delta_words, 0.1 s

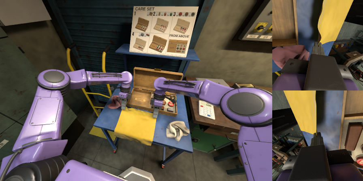R 124 530 316, -11 91 -41, 23 42 87, 2. L -88 531 381, -11 91 -41, -23 -43 -87, 2. Base. Camera 1413, 0 69 72, 100 0 0

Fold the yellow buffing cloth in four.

R right 5 up 14 away 18 tipaway 1 tipright 1 close 1 L right 5 up 14 away 18 tipaway 1 tipright 1 close 2 B500500500
